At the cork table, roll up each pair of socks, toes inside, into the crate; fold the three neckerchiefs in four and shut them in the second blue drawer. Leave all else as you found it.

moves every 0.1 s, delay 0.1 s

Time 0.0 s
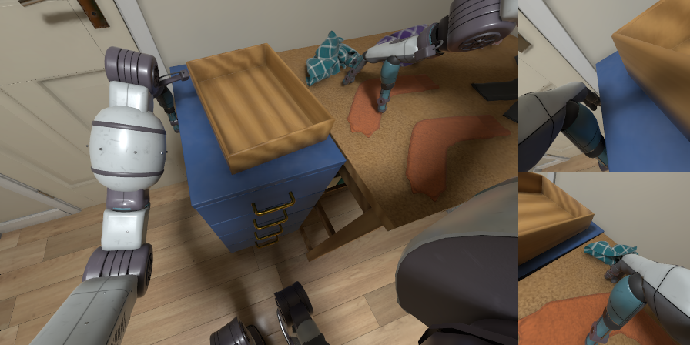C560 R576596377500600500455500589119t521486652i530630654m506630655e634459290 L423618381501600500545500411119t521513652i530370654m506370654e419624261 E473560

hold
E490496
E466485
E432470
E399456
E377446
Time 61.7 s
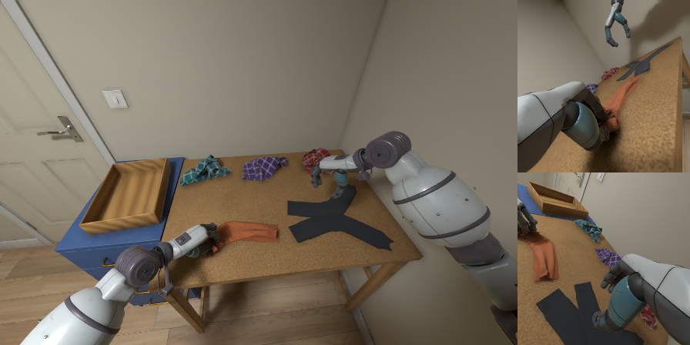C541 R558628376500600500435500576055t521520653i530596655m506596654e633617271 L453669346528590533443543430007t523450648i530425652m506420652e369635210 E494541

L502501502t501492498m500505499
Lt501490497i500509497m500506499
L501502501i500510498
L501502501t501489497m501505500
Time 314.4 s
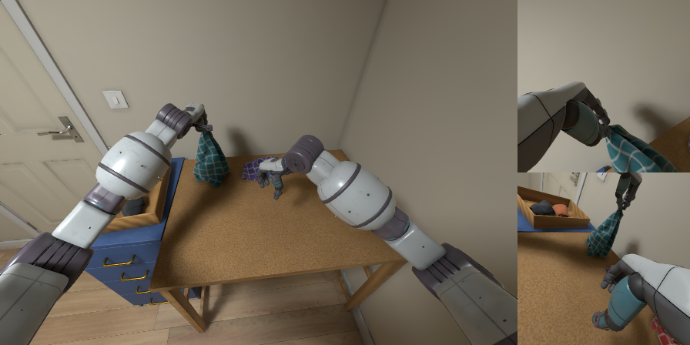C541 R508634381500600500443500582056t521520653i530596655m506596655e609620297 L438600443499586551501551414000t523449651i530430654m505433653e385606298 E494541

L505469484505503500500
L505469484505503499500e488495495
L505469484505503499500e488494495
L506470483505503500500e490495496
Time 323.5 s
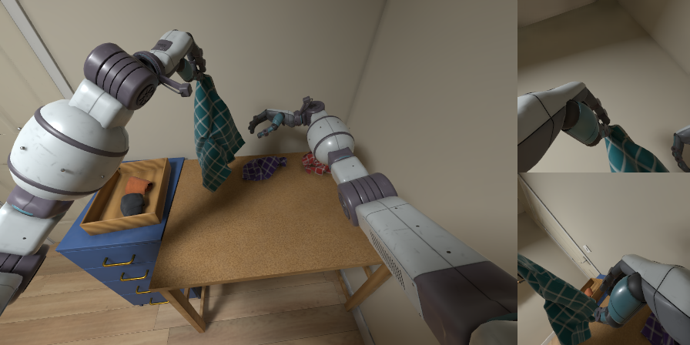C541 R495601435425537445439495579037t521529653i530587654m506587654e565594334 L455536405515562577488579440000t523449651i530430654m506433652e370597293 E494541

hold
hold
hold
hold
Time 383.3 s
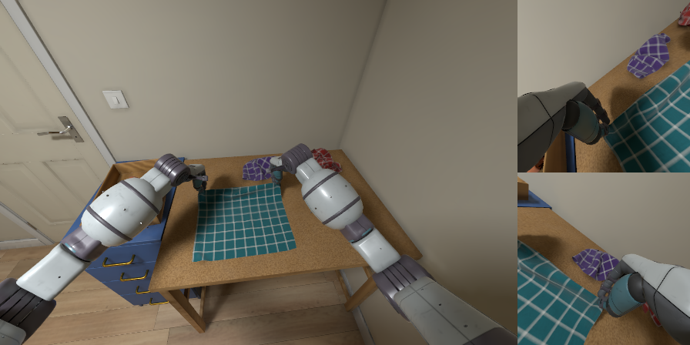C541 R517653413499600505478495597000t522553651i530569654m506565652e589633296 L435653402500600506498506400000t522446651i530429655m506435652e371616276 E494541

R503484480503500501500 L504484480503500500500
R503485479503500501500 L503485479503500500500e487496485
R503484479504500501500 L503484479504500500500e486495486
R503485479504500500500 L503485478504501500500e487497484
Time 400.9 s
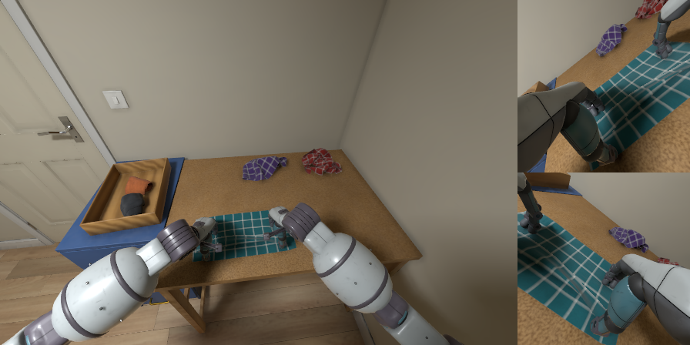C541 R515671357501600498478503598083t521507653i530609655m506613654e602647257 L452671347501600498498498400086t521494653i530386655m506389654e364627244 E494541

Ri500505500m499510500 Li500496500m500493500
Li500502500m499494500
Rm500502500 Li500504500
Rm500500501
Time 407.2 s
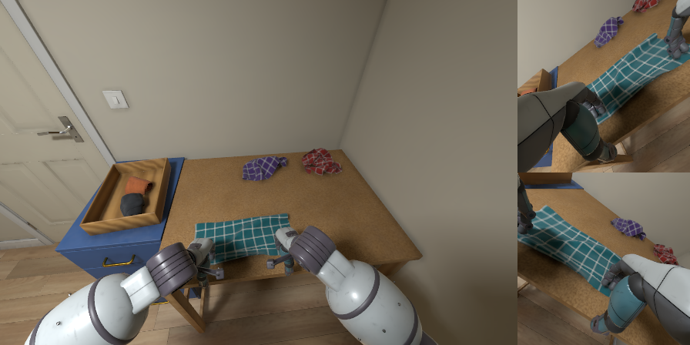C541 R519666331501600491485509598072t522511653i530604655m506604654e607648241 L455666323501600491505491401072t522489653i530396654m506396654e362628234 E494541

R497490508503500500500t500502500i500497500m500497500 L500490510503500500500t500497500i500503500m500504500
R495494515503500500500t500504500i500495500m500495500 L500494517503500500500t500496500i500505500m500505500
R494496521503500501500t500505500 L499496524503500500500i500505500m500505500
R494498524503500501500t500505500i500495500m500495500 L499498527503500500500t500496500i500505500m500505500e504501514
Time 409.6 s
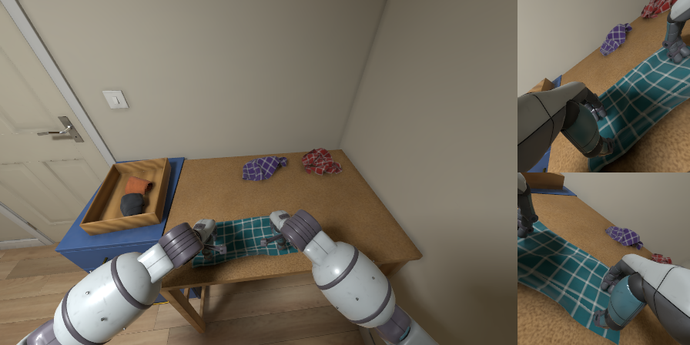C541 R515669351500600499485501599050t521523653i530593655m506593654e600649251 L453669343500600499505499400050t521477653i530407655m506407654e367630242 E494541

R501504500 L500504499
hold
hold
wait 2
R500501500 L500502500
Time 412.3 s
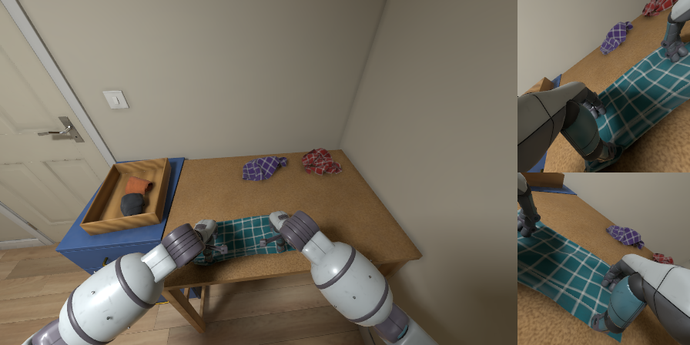C541 R514671353500600500485500599068t522513653i530603654m506601654e600649252 L453671345500600499506499400070t521488653i530399654m506397654e368631243 E494541

R500503501t500502500 Lm500499501
Rt500507500i500496500m500499500 Lt500498500i499500500
Rt500511500i500493500m500497500 Lt501491500i500506500m500502500
Rt500513499i500491500m500496500 L500503502t501484499i500511499m500505499
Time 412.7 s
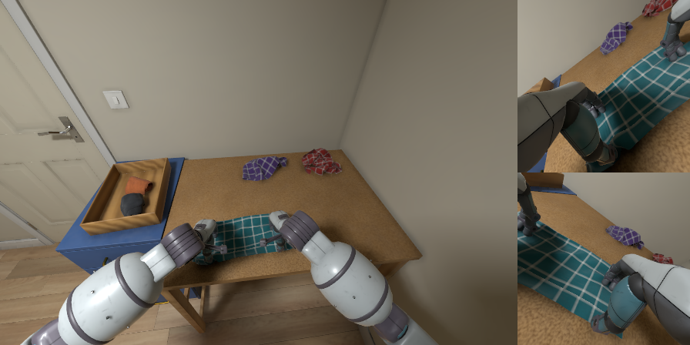C541 R514671353500600500485500599069t522514653i530605654m506603654e600649252 L453671346500600500505500400076t521492653i530394655m506396655e368631243 E494541

R500502501t500508499i500495500m500497500 Lt501485499
R500503501t499500500i500499500 L500503502t500492500m500504500
R500503501t499489501i500505501m500503501 L500502502t500500501i500503500m500501500
R500503502t499493501i500501501m500499501 L500502503t500503500
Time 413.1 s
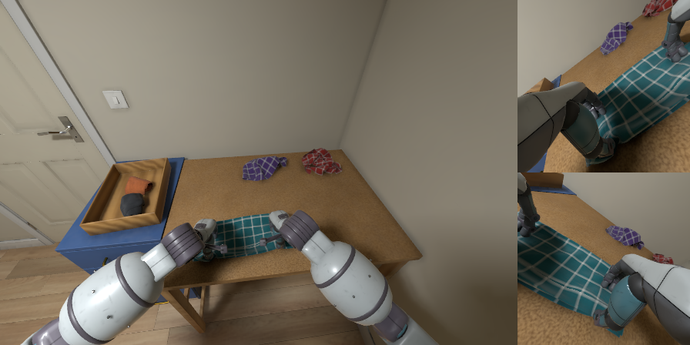C541 R514672354500600500485500599054t522524652i530598654m506600654e600649252 L453671346500600500506500400056t522477652i530401654m506401654e368631243 E494541

Rt500493500i500505500m500502501 L500502503500500501500t500508500i500496500m500496500
R500503503500500500500t500499500i500503500m500500501 L500502504t500504500i500500501m500501500
R500503503t500496500i500508500m500505501 L500502504500500500500t500507501i500495501m500498501
R500503503t500494500i500510500m500510501 L499502504t499509500i500491500m500495500
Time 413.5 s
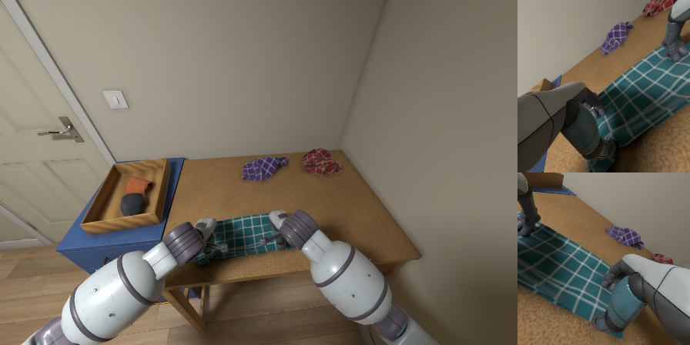C541 R514671354500600500485499599064t521515653i530600655m506599654e600649252 L453671347499600500505500400061t522482653i530402654m506399654e369632244 E494541

R500503503t500491500i500513499m501515500 L499502503500500500500t500514500i500484500m500491500
Rt501492500m501515500 Lt500517499i500480499m500489500
Rt501496500i500507499m500512500 L500502502t500516499i500482499m500491500
Ri500499501 Lt500511499i500486498m500494500
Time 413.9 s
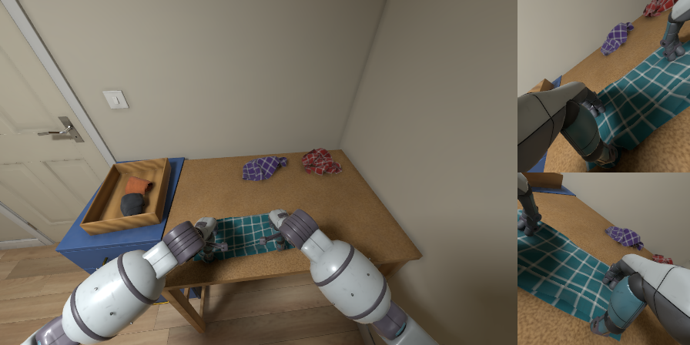C541 R514672355500600501485499599083t521507653i530612654m506609654e600649253 L453671348500600501505501400082t521495653i530391655m506392654e369632244 E494541

R500503500i500496501m500505501 Lt500502500i500496499m500495500
Rt500501500i500497501m500505501 Lt500495501i500504501m500500501
Rt500503500i500498500m500503501 Lt500492501i500506501m500502500
R500503502t500501500m500500501 L500502502t500494501m500500501
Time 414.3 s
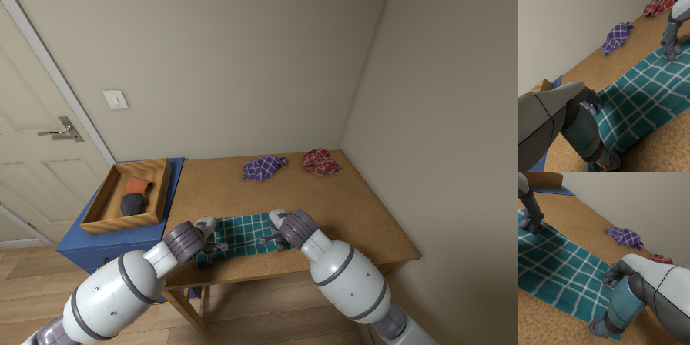C541 R514672355500600501485499599086t522506653i530611655m506614654e600649253 L453671348499600501506501400098t521503653i530380653m506388654e369632244 E494541

R500504503t500497500i500501500m500499500 L500503503t500499500i500501500m500497500
R500504503t500495500i500503500 L499503503t500503500i500498500m500493500
R500504502500500500500t500496500i500502500m500499500 L499503504500500500500t500501500i500500501m500494500
R500504503t500493500i500504500m500504501 L499502504t500504500i500497501m500490501
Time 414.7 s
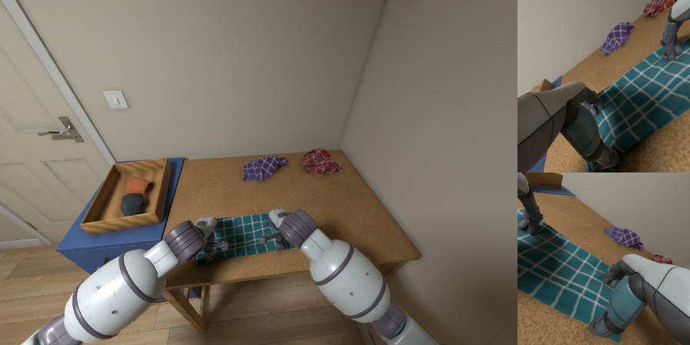C541 R514672356500600501485499599085t522506653i530612655m506612654e599649253 L453671349499600501506501400093t521500653i530384654m506389654e369632244 E494541

Rt499495500i500501500m500502501 L499502504t500501500i500501500m500492501
R500503503t499492500i500504500m499507501 L499503505t501505500i500497500m500488501
Rt499493500i500503500m499508501 L499503505501500500500t501507500i500495500m500485500
R500503502t500496500m499509501 Lt501508500m500484500
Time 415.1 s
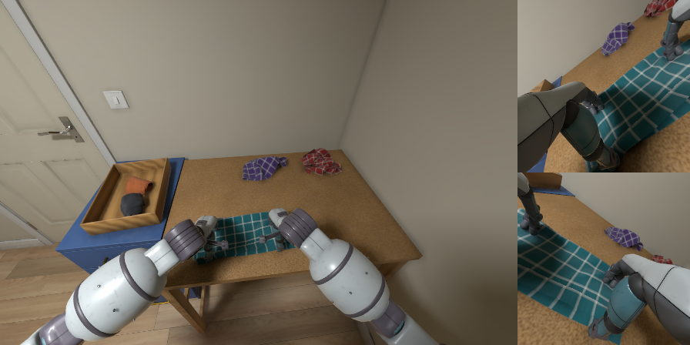C541 R514672357500600502485498599092t521500653i530614655m506612654e599649254 L453671350499600501506501400097t521502653i530383655m506386654e369632245 E494541

Rt501501500m500507500 Lt501507499m500486499
R500503501t501501500m500502500 Lm500501500
Rt500504501i500497500m500497500 L500503499t500497500i500502500m500503500
Rt500508501i500494500m500495500 Lt500489502i500507501m500507501
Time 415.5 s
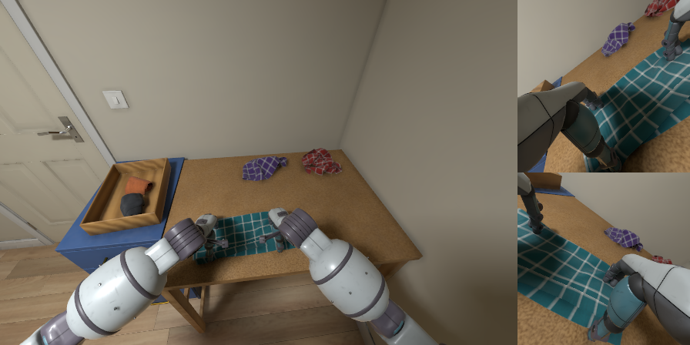C541 R514672357500600502485498599100t521497653i530617655m505618654e599649253 L453671351499600501506501400114t521508653i530377655m506369654e370632245 E494541

Rt500509501m501495500 Lt500481503i500511502m500507501
Rt500508501 L500503500500500500500t501483503m500507501
Rt500505500m500496500 Lt501489501i500503500m500504500
Rt500502500m500497500 Lt501496501i500499500m500501500
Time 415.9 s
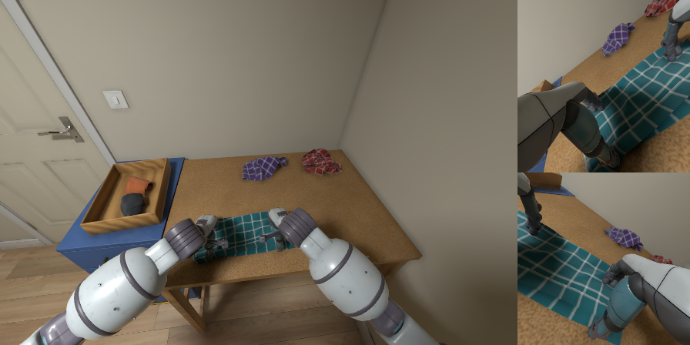C541 R514672357500600502485498599091t521501654i530611655m506614654e599649254 L453671351499600501506501400097t521499655i530386657m506377655e369632245 E494541

Rt500501500i500501500 Lt501499500i500498499
Lt501501499i500497499
Rt501500500 Lt501503499i500497499m500499500
Ri500501500 Lt501503499i500496499
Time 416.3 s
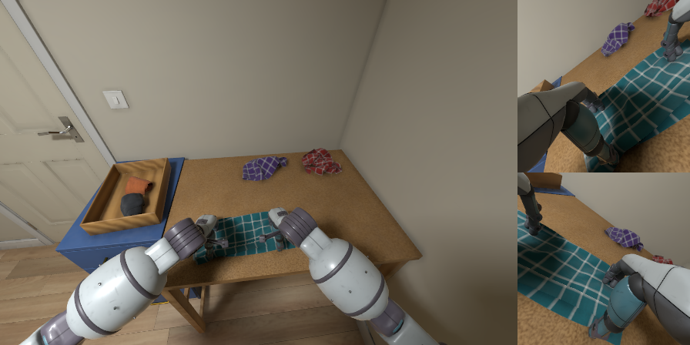C541 R514672357500600501485499599091t521501654i530612655m506613654e599649254 L453671351499600501506501400096t521498655i530385656m506378655e370632245 E494541

Li500499500m500499500
R500503500i500501500 Li500499500
Rt500499500 Lt501502500
hold
R500498500i500501500m500499501 L500498500t501503500
R500488500499500500500i500502500m500501501 L500490500500500499500t501504499i500498499
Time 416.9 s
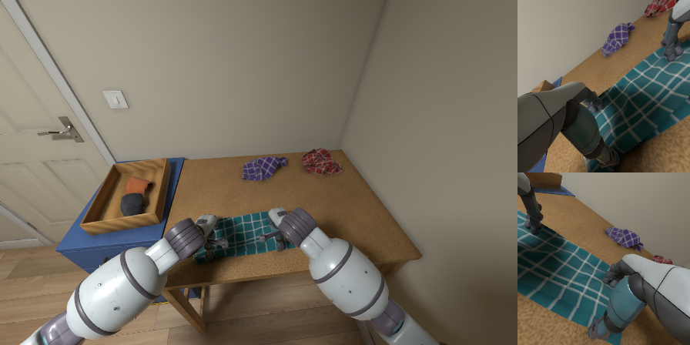C541 R514672357500600502485498599092t521500654i530613655m506613654e599649254 L453671351499600501506501400099t521499654i530381655m506378655e370632245 E494541

R500480500498499500500t500501500m500502501 L500481501499502499500t500504499
R500477500498499500500m500503500 L500477501499505499500t500498500i500501500m500501500
R501483499497498499500i500499500m500500499 L501480502499508500500t500500499i500501500
R502487499497497499500i499500500 L501485505499512500500t500498500i500502500m500504500
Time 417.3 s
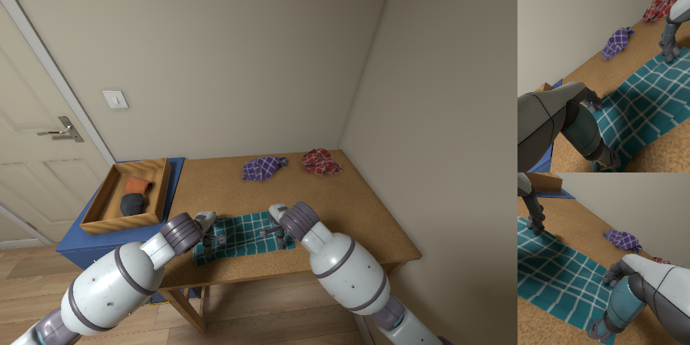C541 R514665357500600500484500599093t521500654i530614655m506614655e599648257 L453665351500600500502500400104t521503653i530380655m506377655e368630247 E494541

R503491498498496499500t500506501i500496501m500497500 L504488510498515500500t500498500i500504500m500504500
R504494496498496500500t500501500i500499500 L505489513498516500500i500503500m500504500
R505495495497495500500t500502499i500497499m500496500 L507490515499516500500t500496500i500505500m500504500
R507494494497495500500t500500499i500499499 L508491517499516500500i500503500m500504500
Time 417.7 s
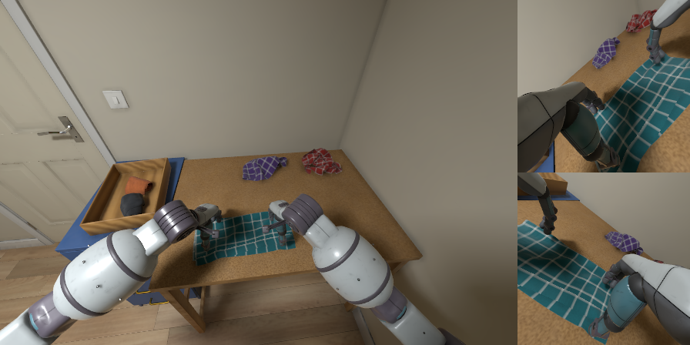C541 R515661356501600497479503598088t521504654i530612655m506612654e600647260 L455659354499600499483498401097t522500653i530384655m506381655e365625252 E494541

R507495493498496499500t500502500i500497500m500495500 L510493519499516500500t500496500i500505500m500505500
R507497493498496499500t500505500i500496500m500497500 L511494519499516500500t500497500i500503500m500505500e501488524
R507498494498496500500i500495500m500496500 L512495519499516500500t500496500i500505500m500505500
R506498494497496500500i500496500 L513496518499516500500t500496500i500503500m500505500
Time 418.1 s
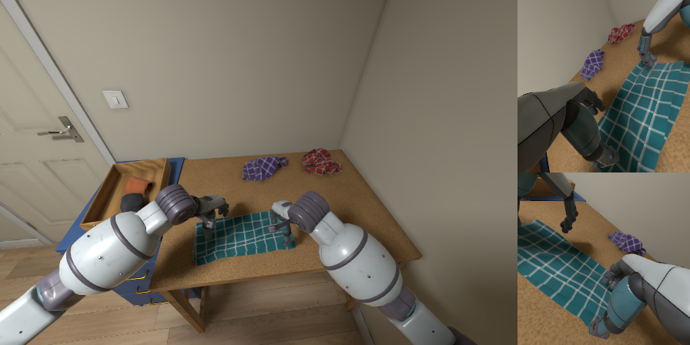C541 R518659353502600494473507596083t521505654i530609655m506607654e604645260 L458656361498600498461497408088t522496653i530389655m506387655e365620261 E494541

R506498494497496500500t500504500i500495500m500496500 L515497517498516499500t500496500i500504500m500505500
R505499495498496499500t500504500 L516498514498516499500t500496500i500503500m500504500
R505500495498496499500t500504500i500495500m500495500 L516499512499515500500t500496500i500505500m500505500
R504500496498496500500t500504500 L518500510499515501500t500496500m500504500
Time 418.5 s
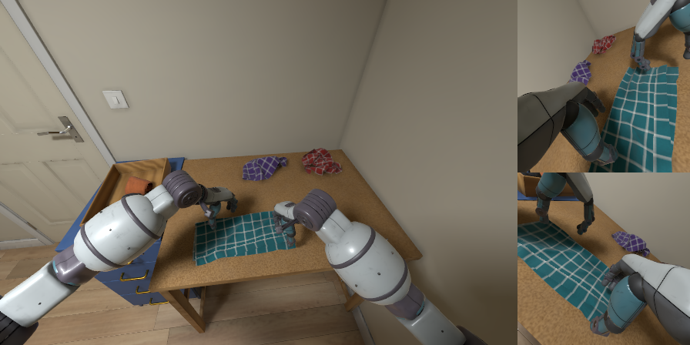C541 R520658351503600491468510594073t521510653i530603655m506604654e608643260 L464654368497600496441495419079t522492653i530393655m506393655e368617271 E494541

R504500496498497500500t500504500i500496500m500495500 L521502509499516501500t500496500i500505500m500505500
R504501497499497500500t500504500 L524503509499516502500t500496500i500504500m500505500
R503503497499497500500t500504500i500496500m500496500 L528505509498516502500t500496500i500505500m500505500
R503503497499498500500t500504500 L532505510498515502500t500496500i500504500m500505500
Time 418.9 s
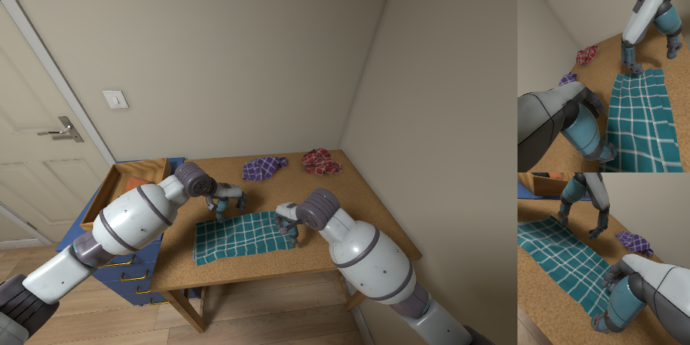C541 R522658349504599489463512592063t522515653i530599655m506599654e610641260 L473655371494600496425493435069t522487653i530399655m506398655e374616280 E494541

R503504497499498500500t500504500i500495500m500496500 L535507509499515502500t500496500i500505500m500506500
R503504497499497500500t500504500 L537508509499516502500t500496500i500504500
R503505497499497499500t500504500i500495500m500495500 L539509508499516502500t500496500i500505500m500506500
R502505497499498499500t500504500 L541510508499515501500t500496500i500505500
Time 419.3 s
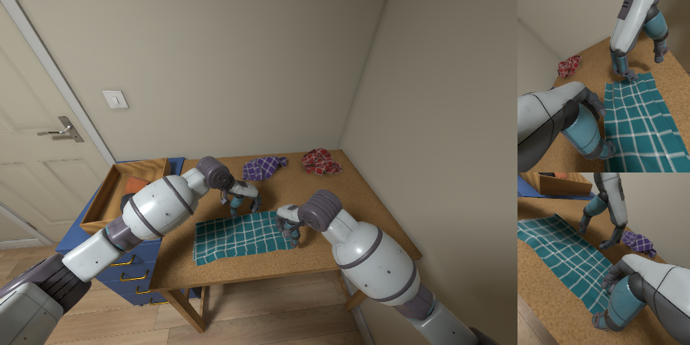C541 R523659348505599488460513591055t522519653i530594655m506595654e612641259 L486657375490599495412489453058t522483653i530404655m506405655e386616291 E494541

R502506498499498500500t500504500i500497500m500496500 L537510506499513501500t500496500i500505500m500504500
R502505498499498500500t500504500 L528508504499511501500t500496500
Rt500504500i500496500 L517505502500507501500t500495500
Rt500509499i500493499m500497500 L507502501t500499500i500501500
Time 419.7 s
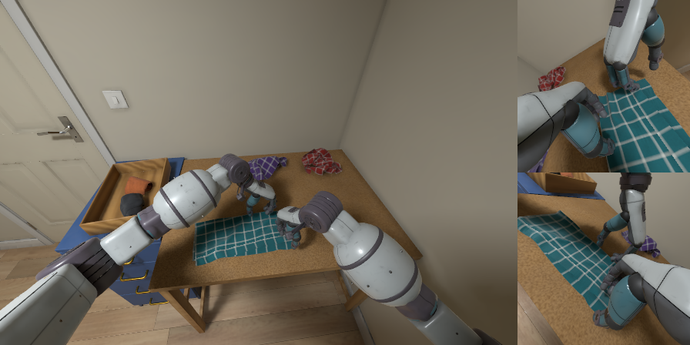C541 R524661347506599487457515589046t522524653i529591655m506590654e613640258 L501661377487599496405486471048t522478653i530410655m506410655e399615300 E494541

Rt499500500i501500500m499500500 Lt500495499i500503499m500502499
Rt500499500i500502500m500501500 L499500500t500498500i501500500m499500500
Li500499500
Rt500499500m500501500 Lm500499500
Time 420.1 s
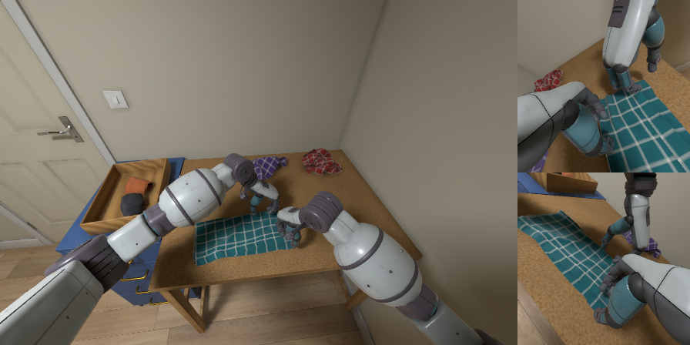C541 R524661347506599487457515589041t521527653i530588654m506589654e614640258 L503661378487599496405486473042t522474653i530412654m506411654e401615301 E494541

R500501500i500501500 L501501500
R497503501500503500500 L504502500
R495505502501506501500 L507505500
R494508502502508501500 L509508500
